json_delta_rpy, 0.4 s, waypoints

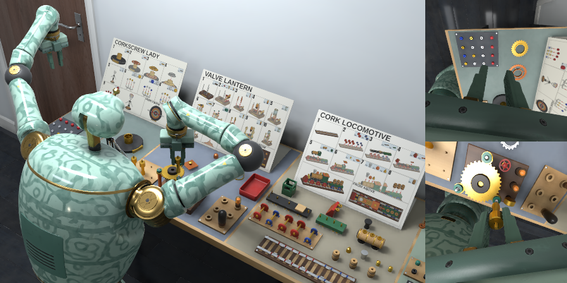R 380 -140 199, 0 -1 -100, 57 -82 1, 21. L 515 578 285, -1 0 -100, 97 -26 -1, 28. Base. Camera -683 -953 1299, 67 43 -60, 55 -84 2

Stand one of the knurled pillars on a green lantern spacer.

{"right": {"position": {"x": -1.7, "y": -1.1, "z": -6.0}, "rotation": {"roll": -0.1, "pitch": 0.2, "yaw": 0.0}, "grip": 0.00}, "left": {"position": {"x": 1.0, "y": -0.1, "z": -0.8}}, "base": {"forward": 0.1, "left": 0.6, "turn_left": 0.0}}
